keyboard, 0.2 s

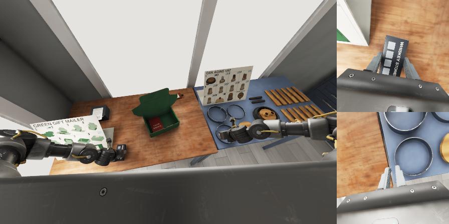R 367 737 296, -2 93 38, 98 -5 18, 16. L -335 820 194, -3 94 33, 100 0 7, 57. Base. Camera 849, 0 84 54, 100 0 0

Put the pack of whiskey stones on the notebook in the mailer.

L> r26 x8
